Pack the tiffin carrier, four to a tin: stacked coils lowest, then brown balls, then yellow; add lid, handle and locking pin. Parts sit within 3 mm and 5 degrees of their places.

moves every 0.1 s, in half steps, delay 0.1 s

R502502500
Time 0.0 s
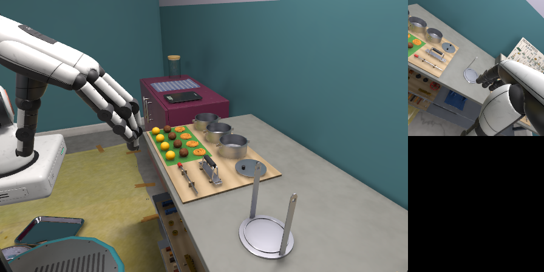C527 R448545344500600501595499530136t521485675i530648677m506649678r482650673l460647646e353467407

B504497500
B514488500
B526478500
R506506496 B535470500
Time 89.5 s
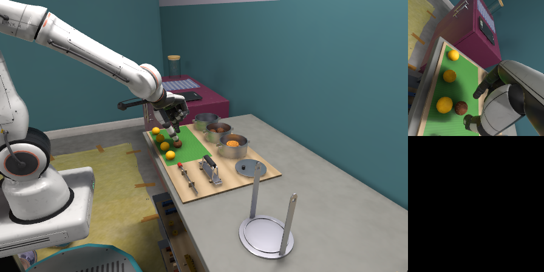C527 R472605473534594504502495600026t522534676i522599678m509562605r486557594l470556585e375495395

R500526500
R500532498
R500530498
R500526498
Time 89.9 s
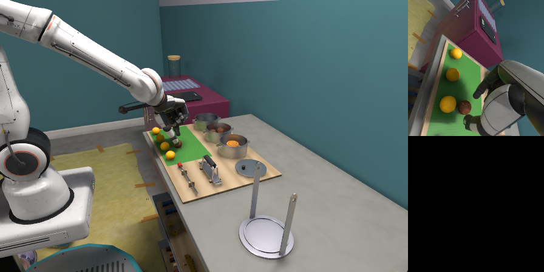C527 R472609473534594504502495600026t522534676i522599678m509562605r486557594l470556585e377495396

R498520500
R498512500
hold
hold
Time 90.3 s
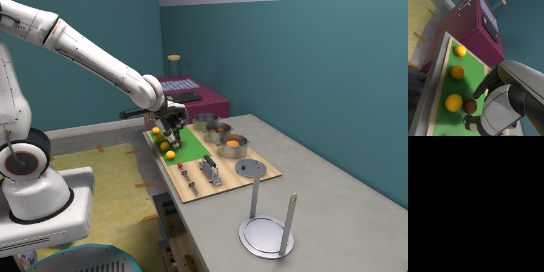C527 R472614473534594504502495600026t522534676i522599678m509562605r486557594l470556585e379495398

Rt500503500i500498500
Rt500505500i500496500
hold
Rt499504500i499496500
Rt499503500i499496500
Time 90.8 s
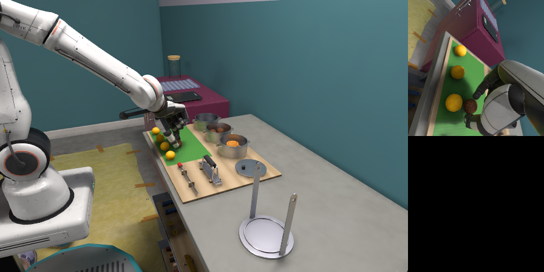C527 R472614473534594504502495600020t522538676i522596678m509562605r486557594l470556585e379495397

Rt500503500i500496500
Rt500503500i500495500
Rt500504500i500495500
Ri500495500
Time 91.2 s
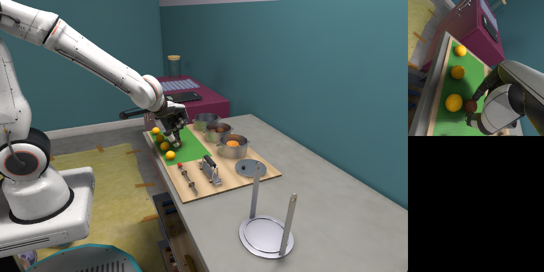C527 R472614473534594504502495600014t521541676i522591678m509562605r486557594l470556585e379495397

Rt500501499i500498499
Rt501505499i501494498m500500497r500501497l500500497
Rm500499495r500500496l501500496
Rt501506499m500500495r500500496
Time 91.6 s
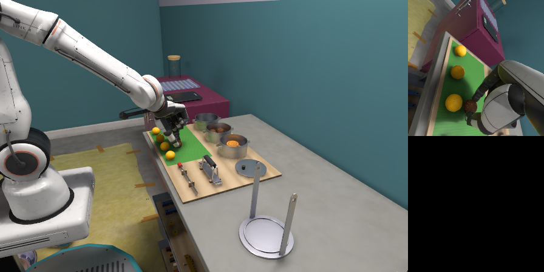C527 R472614473534594504502495600012t521542676i522589678m509562605r486557593l470556584e379495397

Rt501506499m500500495r500500496l501501496
Rm500500496r500500496
Ri501495499m500500496r500500496l500501497
Rm500500496r500501496l500501497
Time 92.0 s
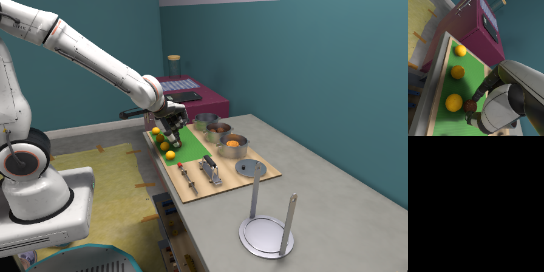C527 R472614473534594504502495600011t521543677i522589678m509562598r486557588l470557579e379495397

R500498500m500500496l500501497
R500482500m500501496r499501497l500501497
R500460500
R504436502r499502498
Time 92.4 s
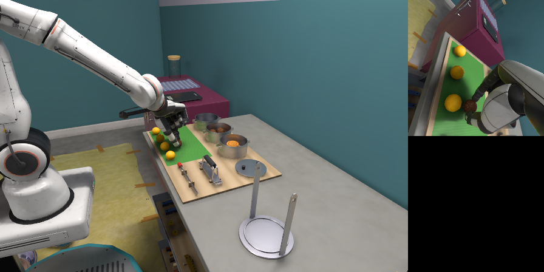C527 R472612473534594504502495600011t522543677i522589678m510562593r486558583l470558575e378495397

R516424505500504500500
R545442515500510502500
R578466529500516502500
R600492536500520500500
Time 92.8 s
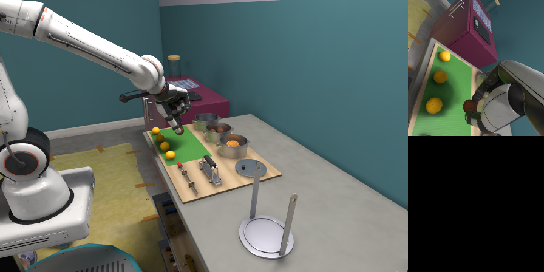C527 R477598474534594503505495600012t522543677i522589678m510563592r485559582l469558574e375495395

R604502538500522498500
R606508539500522498500
R604508538500520498500
R600508538502520496500t500506499i500494499
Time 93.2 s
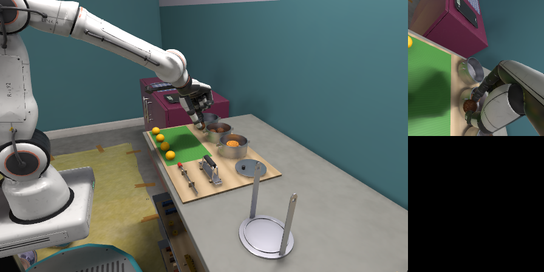C527 R499597482532595497521496598012t522543677i522589678m510563592r485559582l469558574e392497405

R592506536502518494500
R572504528502514494500
R547502517500510496500
R521502509
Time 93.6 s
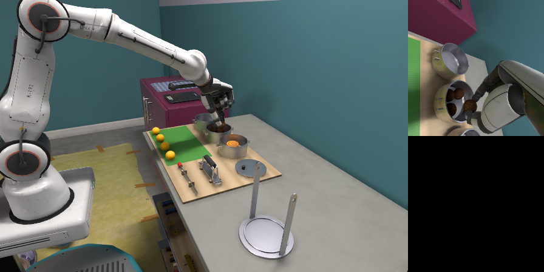C527 R518599489532595492533496594011t521543677i522589678m510563591r485559582l469558574e407502413

hold
R498502500
hold
R498504500502500498500
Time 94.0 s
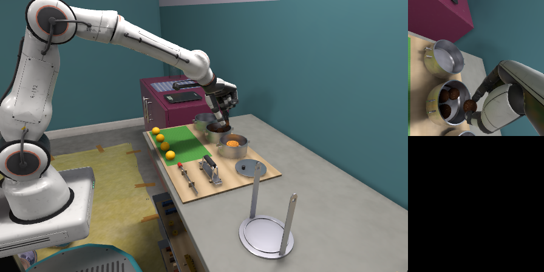C527 R521599490532594492535496594011t521543677i522589678m510563591r485559582l469558574e409503414

R498518500
R500532500
R500542500
R498542500
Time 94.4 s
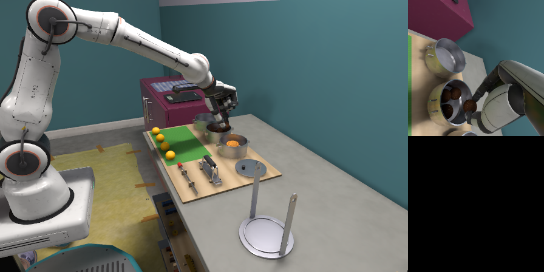C527 R521602490533594492535495594011t521543677i522589678m510563591r485559582l469558574e410503415

R498534500
R498524500t501505499i501495499
R498512500t500502500i500498500
Rt500499500i500501500
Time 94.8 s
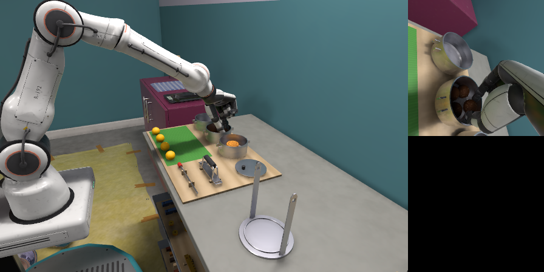C527 R521609490533594492535495593012t521543677i522589678m510563591r485559582l469558574e412504416

Rt500498500i500501500
Rt500498500i500502500
Rm500500503r500499503l500499502
Rt500499500
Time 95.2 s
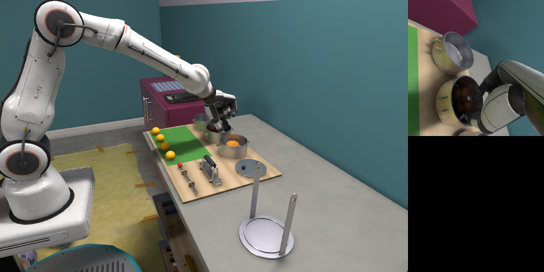C527 R521610490533594492535495594014t521542677i522591679m510563591r485559582l469558574e412505416

Rm500500503l500499502
Rt500499500m500499502r500500501l501500501
Ri500500499
Rt500498500
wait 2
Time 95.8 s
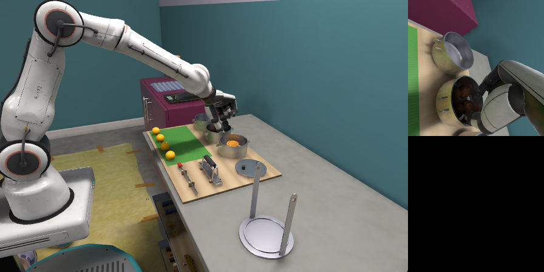C527 R521610490533594492535495594014t521541677i522592678m510562596r486558585l469557577e412505416

hold
R500484500
R498464498t500495500i500504500m500500501r500500501l500500501
R496440498t500492500i500507500m499500503r500500503l501498503
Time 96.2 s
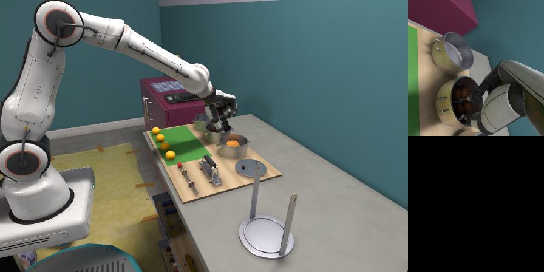C527 R521609490533594492535495594016t521540677i522592678m510562596r486558585l469557577e412504416

R491432491502500502500t500494500i499506500m499500507l501498506
R468448472505500512500m499500507r500500503l501499506
R441482448509500525500m500499504r500500503l500500503
R428502435510500529500m500500503r500500503l500500502
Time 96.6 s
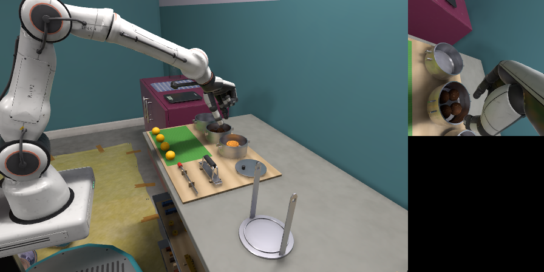C527 R518596488530595494535495593026t521533677i521600678m509561602r486558588l470555582e406501412

R422508433512500531500r500500503
R422512433512500533500t500501500m500501502
R422512433510500533500r500499502
R422512433510500533500
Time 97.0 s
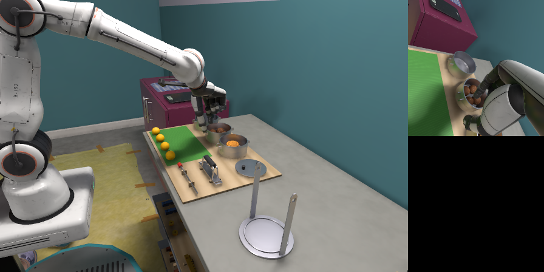C527 R501597475510599503536493593026t521533677i521600678m509561604r486558592l469555584e397498404

R422512435510500533500r500499501
R424514435510498533500
R424514435510498535500
R428520437508500533500
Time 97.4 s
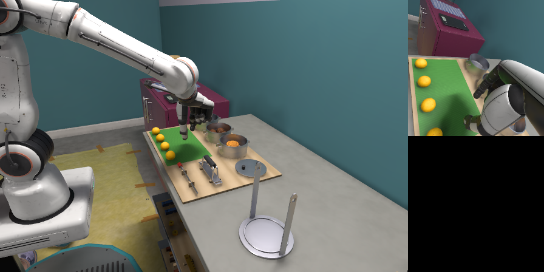C527 R483598461489599512537493592025t521534677i521600678m509562605r486557593l469555584e391496400

R437524448506500528500
R460532467503498520500
R483534485501498510500
R494524496
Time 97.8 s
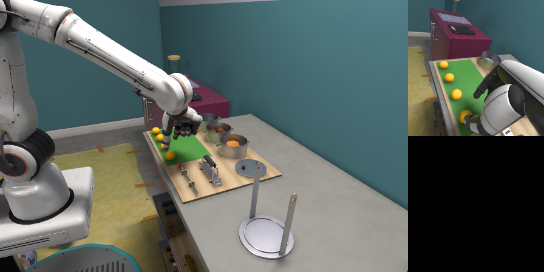C527 R470602451472594518539494592025t521534677i521600678m509562605r486557593l469555584e390496398

hold
hold
R498516500498500502500
R498528500
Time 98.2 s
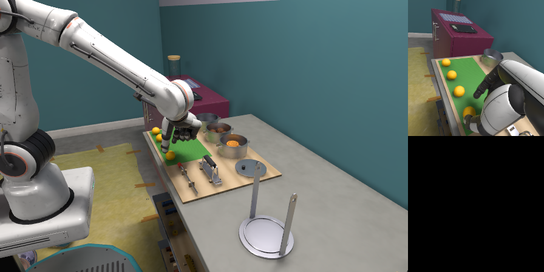C527 R469605450470594518538494592025t521534677i521600678m509562605r486557593l469555584e392496398

R500534500498500502500
R500530500
R498526500
R498520500
